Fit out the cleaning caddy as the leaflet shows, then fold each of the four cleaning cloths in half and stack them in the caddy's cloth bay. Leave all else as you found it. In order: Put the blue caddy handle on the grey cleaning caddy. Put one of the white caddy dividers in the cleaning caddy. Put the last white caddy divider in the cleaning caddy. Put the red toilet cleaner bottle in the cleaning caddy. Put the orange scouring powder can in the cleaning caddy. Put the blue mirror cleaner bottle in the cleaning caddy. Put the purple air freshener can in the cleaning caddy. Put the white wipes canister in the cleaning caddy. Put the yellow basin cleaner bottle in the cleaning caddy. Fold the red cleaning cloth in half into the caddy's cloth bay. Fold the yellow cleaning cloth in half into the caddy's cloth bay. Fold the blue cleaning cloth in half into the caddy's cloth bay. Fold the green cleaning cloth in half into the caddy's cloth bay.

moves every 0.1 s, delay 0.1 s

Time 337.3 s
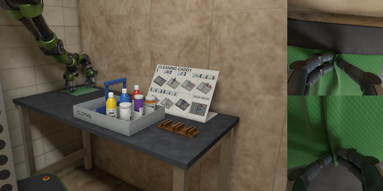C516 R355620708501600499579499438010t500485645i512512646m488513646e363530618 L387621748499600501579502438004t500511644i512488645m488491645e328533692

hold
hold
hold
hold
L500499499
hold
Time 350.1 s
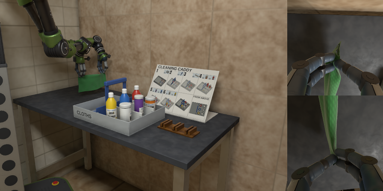C516 R390582668499600500575501434000t500495642i512508645m488507645e383527574 L425582706500600500575500434000t500507643i512491645m488494645e345525660

B504487495
R491500504
hold
hold
hold
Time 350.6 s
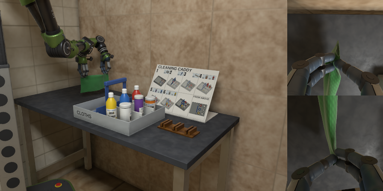C516 R393582666500600500574500433000t500495642i512508645m488507645e389527568 L427582703501600500574499433000t500507643i512491645m488494645e352525654

hold
hold
hold
hold
R497499501 L497499501
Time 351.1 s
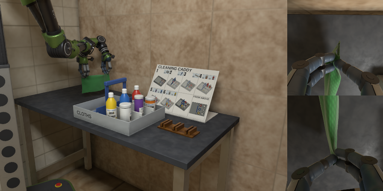C516 R395582664500600500574500433000t500495642i512508645m488507645e389527568 L429582702500600500574500433000t500507643i512491645m488494645e353525654

hold
hold
hold
hold
hold
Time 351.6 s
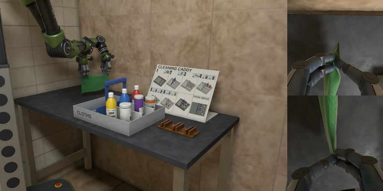C516 R394582665500600500574500433000t500495642i512508645m488507645e389527568 L429582702500600500574500433000t500507643i512491645m488494645e353525654

hold
hold
R498498491 L498498492
R498497482500499500500 L498497483500499500500
R498496469 L497496470
